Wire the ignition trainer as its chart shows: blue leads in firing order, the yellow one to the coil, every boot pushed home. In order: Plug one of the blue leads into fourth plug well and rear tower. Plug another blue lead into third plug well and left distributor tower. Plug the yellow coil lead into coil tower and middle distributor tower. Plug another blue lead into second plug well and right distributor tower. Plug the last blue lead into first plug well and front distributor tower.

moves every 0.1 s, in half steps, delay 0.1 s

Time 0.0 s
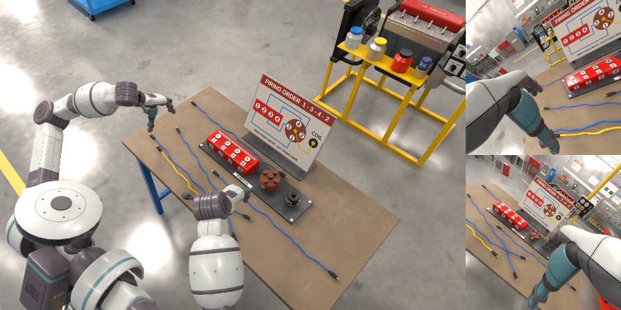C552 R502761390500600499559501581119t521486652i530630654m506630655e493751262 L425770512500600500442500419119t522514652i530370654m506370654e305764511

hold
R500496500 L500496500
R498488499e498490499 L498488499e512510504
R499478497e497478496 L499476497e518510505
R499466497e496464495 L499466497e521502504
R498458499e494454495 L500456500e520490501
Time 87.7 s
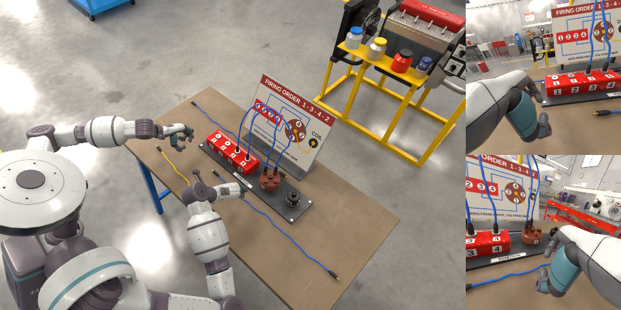C552 R504821443516593534598480508015t524533633i526583636m509555593e497818319 L446821518540591487444512418015t524467633i526417635m509446593e295780490

R456518476472468502500e517484484 L408516532514516525500
R456520476473468500500e516484486 L410518531516516526500
R458522476473468500500e516484490 L412520532516516526500
R462522478472468502500e517484493 L416520529516516526500
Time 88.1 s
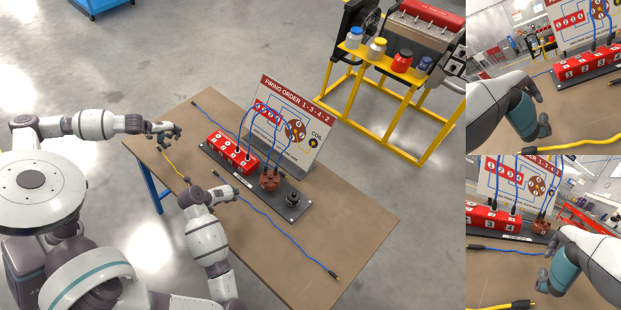C552 R495824437511598519593483533015t524533633i526583636m509555593e500815315 L427825525522597494434511426015t524467633i526417635m509446593e284765491

R465524480472470502500e515482497 L421524527516516526500
R464528482472470502500 L427526524516516526500
R466530483475472501500 L436528519515514523500
R471526485479476501500 L448528514512510520500
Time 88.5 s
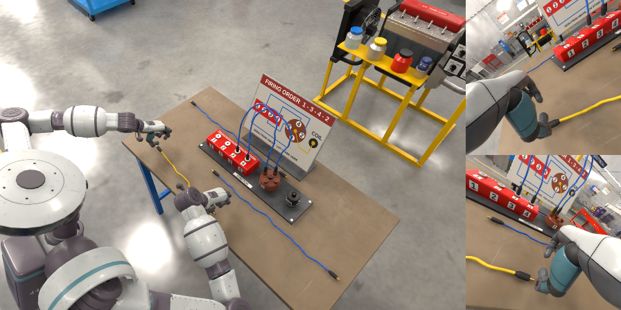C552 R487830432508600503584492554015t524533633i526583636m509555593e503812314 L411830530505600504424506435015t524467633i526417635m509446593e277753489

R481518488487484500500 L464520509509506513500
R492510494495492502500
L496502500501502503500
hold
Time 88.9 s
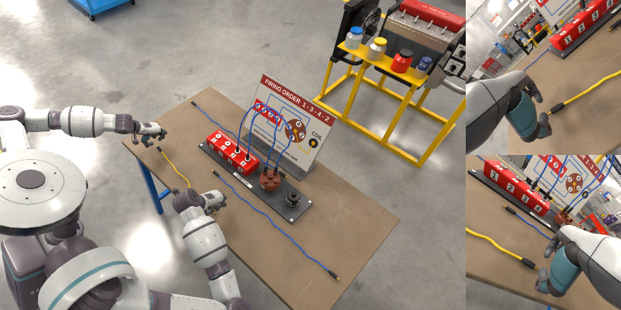C552 R484833430508600496578496562015t524533633i526583636m509555593e504811314 L404833532498600509422504438015t524467633i526417635m509446593e275750489

hold
R490514511 L509514491500498500500
R480528521498502499500 L516528481500496500500
R476536526 L518538478500496500500
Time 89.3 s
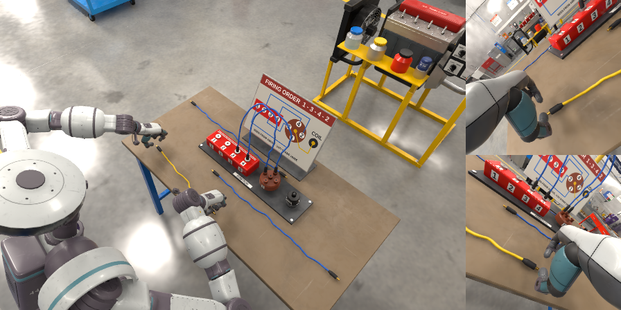C552 R483835431508600496578497562015t524533633i526583636m509555593e504811314 L405834531497600509422503438015t524467633i526417635m509446593e275751489

R482532522 L514532485500496500500
R489530512e492508507 L507528490
R494526504e496504498 L504524493
R500522500e498504495 L501522498
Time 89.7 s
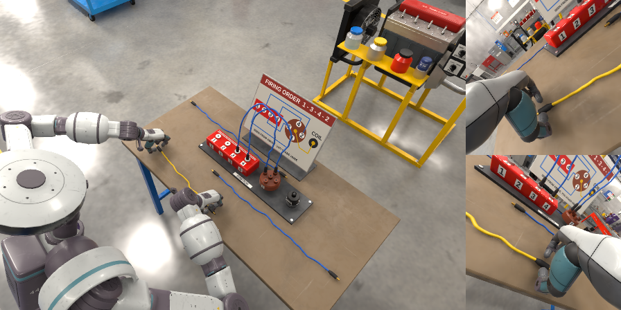C552 R479841435508600495579497562015t524533633i526583636m509555593e500815318 L408841528497600509423503436015t524467633i526417635m509446593e278757489

R500522500e495506493 L501522498
R500516500
L500510500
hold
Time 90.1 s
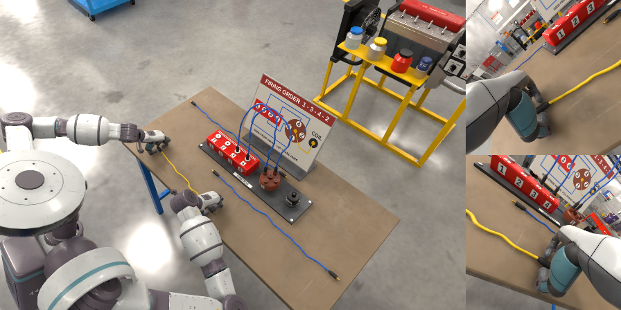C552 R480843435508600496579496562015t524533633i526583635m509555593e500815318 L408843528497600509423504436015t524466633i526417635m509446593e278759489

Rt500500501
hold
Rt500502501i500497501 Lt500497501i500503501
Rt500504501i501496501 Lt500496501i500504501
L499510502t500496500
Ri500496501 Li500504501
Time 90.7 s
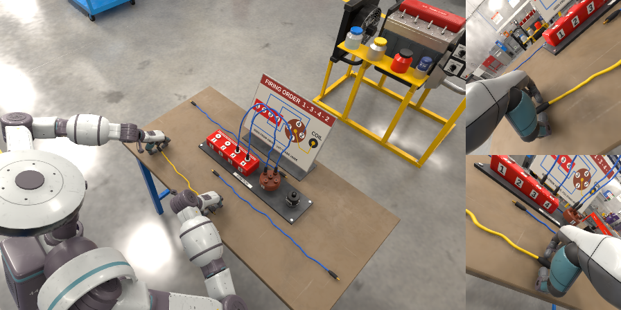C552 R479843435508600496579496562013t524535633i526581635m509555593e500815317 L408843528497600509423504436012t524465633i526419635m509446593e279759489

Ri500496501 Lt500498500i500504501
Rt500502501i500496501 Li500504501
Rt500502500i500496501 Lt500498501i500504501
Rt500503500i500496501 Lt500497500i500504501
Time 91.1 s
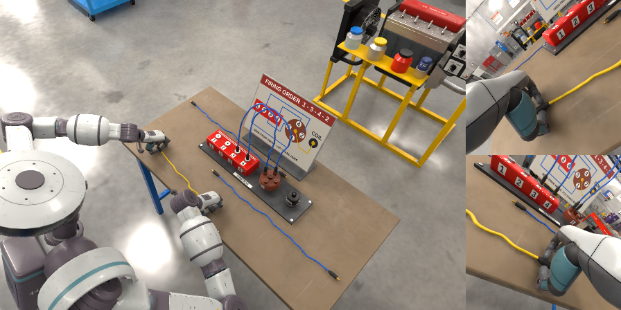C552 R479843435508600496579496562007t524538633i527576635m509555593e500815317 L408843528498600509423504436007t524462633i526424635m509446593e279759489

Rt500503500i500496501 Li500504501
Rt500503501i500501501 Lt501497500i500499501
Rt500501500i500499500 Lt501497499i501503499m500500499
Rt501506498i501494498m500500497 Lt501492496i501507496m500501496
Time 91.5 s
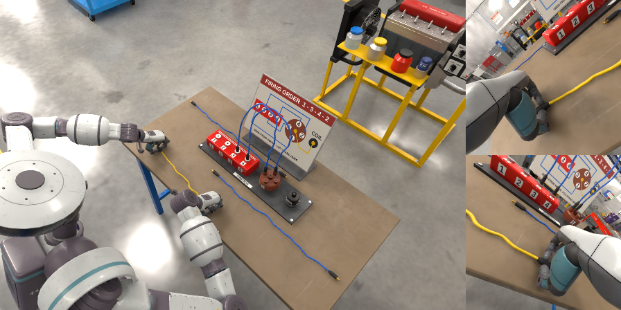C552 R480843435508600496579496562003t524540633i527573634m509555593e500815317 L408843528498600509423504436003t524460633i527427635m509446593e279759489

Rt502510495i502489495m500499496 Lt502488494i502512494
Rt502511495i502489495 Lt502489495i502511495m500500496
Rt502512495i502489495m500500496 Lt502489496i502511496m500500496
Ri502489496m500500496 Lm500500496
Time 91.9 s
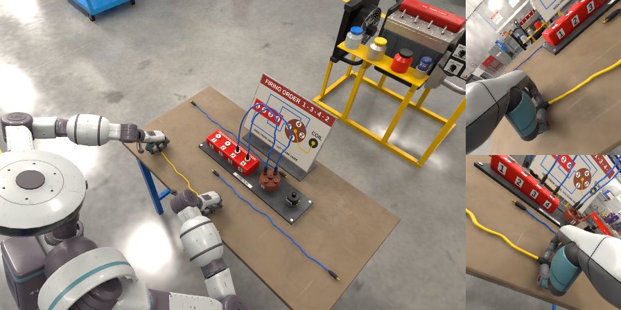C552 R480844435508600495579496562001t524542631i527572633m509554589e500815317 L408844528497600509423504436000t524458631i527428633m509446589e278759489

Rm500500496 Lm500500496
Rm500500496
Lm500500496
R498506499500500500500t502513495i502488495m500500496 L499504497t502487495i502512495m500500496
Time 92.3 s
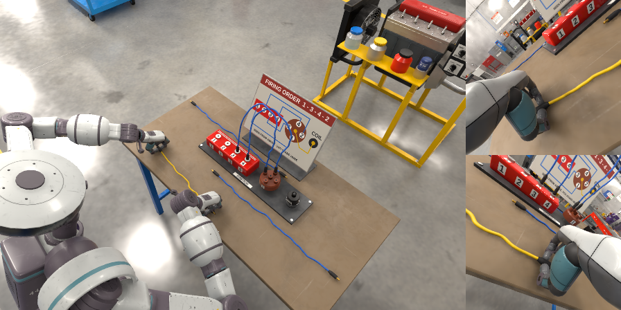C552 R480844435508600496579496561000t524542632i527572633m509554584e500815317 L408843528497600509423504436000t524458632i527428634m509446584e278759489

R504490497504504502500t502514494i502486494m500500496 L495484484494494499500t502486494i502513494
R510470494510506503500t502515493m500501497 L491460469486490497500t502485493i502515493m500499498
R519446489517510502500t503516493i503485492 L498432452479484494500t503484493i503516492m500498498
R526434484523512503500m500501499e513486466 L508422439475480492500
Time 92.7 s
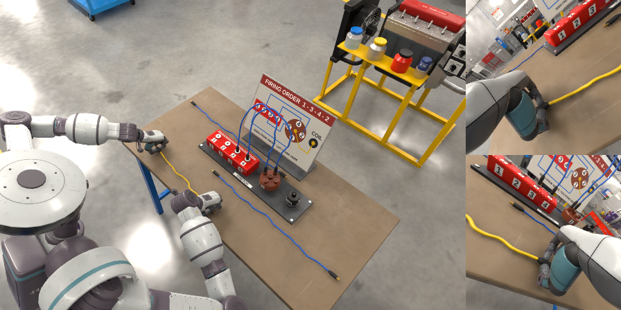C552 R480841435507600498580495560000t523542632i527571635m509555580e500816316 L407840525498600504425502433000t523457632i527428634m509446580e277756489

R534436481525514504500e515486458 L529424434473476491500
R542444479524514506500e512486450 L549434435473474491500
R547452479524514506500e508490445 L568446436476474490500
R554454478525514504500e507486438 L580450440481474488500
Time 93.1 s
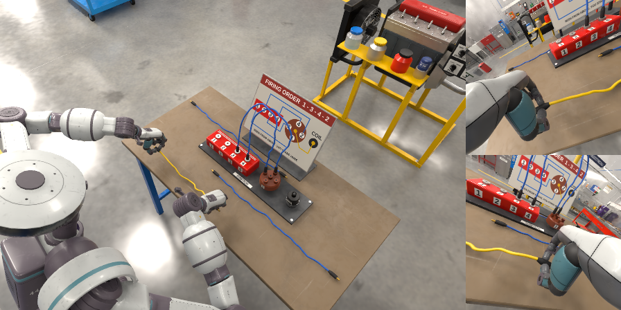C552 R487829432505599514585488551001t523542632i527571635m509556579e502813308 L412825512505599488437494423001t523457632i527429635m509444579e277753489

R558456474525514504500e507484434 L586458441486474488500
R565456470525516504500e504482430 L591460441488476487500
R568462467525516504500e501482427 L594468443488478487500
R572462469525514504500e502480425 L599470447491478487500
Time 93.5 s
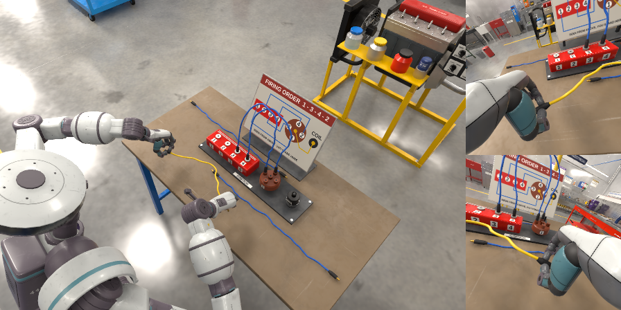C552 R498819427504595530590483539001t524542632i527571635m509556579e503810295 L428816500517596479450490414001t523457632i527429635m509444579e289769492

R574468468525514504500e501478424 L601476448493478487500
R575470467525514504500e498478425 L602478449496480487500
R578472466525514504500e494476428 L603478452497480485500e619570500
R576476465523512503500e492476431 L604482454497480485500e622564495
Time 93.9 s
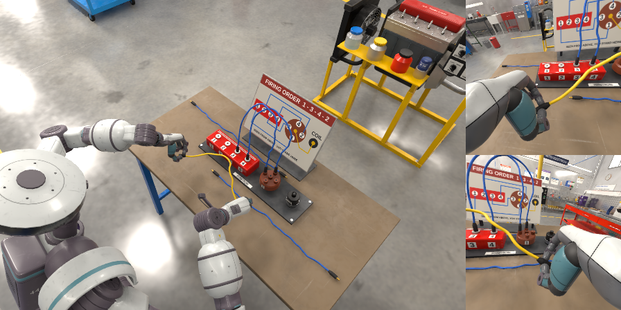C552 R512812422506589545594480527001t524542632i527571635m509556579e504805281 L449810489529593477463489408001t524457632i527429635m509444579e311786494

R577478467523512503500e491476435 L604484454499480484500e623560488
R577480467523514503500e489478438 L606486455499480484500e623558479
R578480466523514503500e489480443 L605488457500480482500e619552473
R578482466523514503500e487482446 L607490458500480482500e616548470
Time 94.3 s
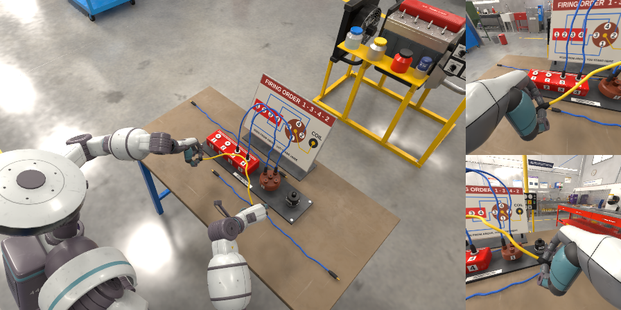C552 R528807416508581558597480515001t524542632i527571635m509556579e502801268 L470807480542589480474490404001t524457632i527429635m509444579e335798491

R578486466523512503500e485484450 L607494458503480481500e613544463
R580486467523512503500e484488456 L608492461504480479500e610538460
R581488465523514503500e483492462 L608496463504480479500e604534454
R578492466525514504500e482500469 L608498463503480477500e601532451
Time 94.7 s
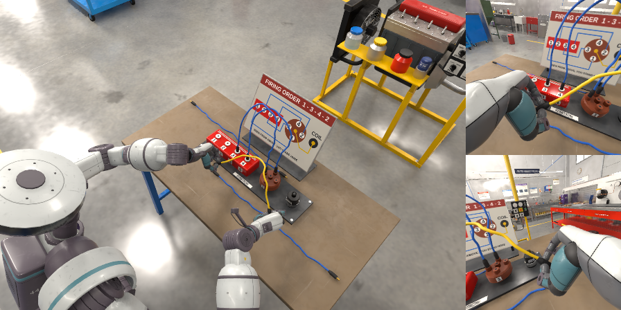C552 R544803409512571569598481504001t524542632i527571635m509556579e500797259 L491804472555583487487493401001t524457632i527429635m509444579e357807484

R578492466525514504500e480504474 L610498464504482475500e596530448
R578496466525514504500e479512480 L609502466506480474500e592528443
R580496467526516502500e478518486 L610502469507480472500e589524440
R577500467526516502500 L610504469506480470500e584522437
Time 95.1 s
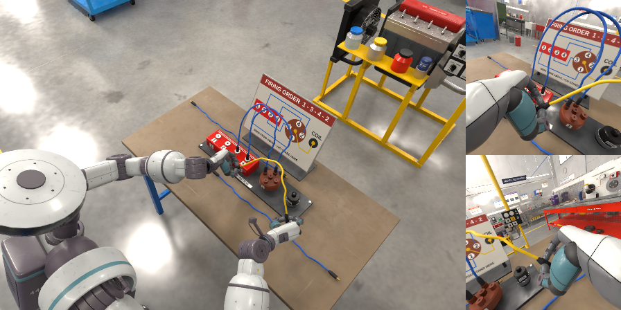C552 R560801403516560579598484491001t524542632i527571635m509556579e496797253 L514803465568573496499496400001t524457632i527429635m509444579e377812474

R572504469525516504500 L608508472507480468500e577520436
R568502472525516504500 L605510475508480466500e574516434
R563506474525516504500 L600512479509480464500e568514433
R560508474525516504500 L598514485509482464500e566510432
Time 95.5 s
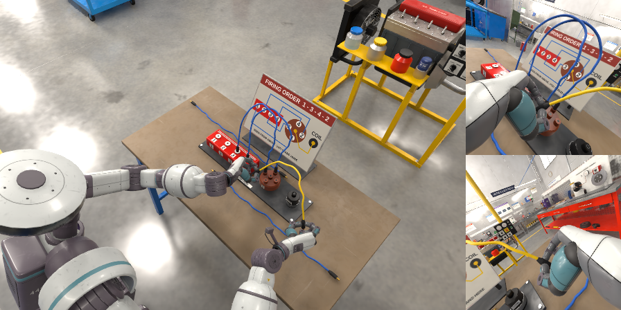C552 R575800397524546586597490479001t524542632i527571635m509556579e492802253 L536803460581558509512499401001t523457632i527429635m509444579e394816462

R557514477525514504500 L598516489509482464500e566504432
R556514479525514504500 L598520492509484464500e568498436
R545514482519512503500 L584518493508488471500e559494445
R531512487515510501500 L562518498506492479500e546492458
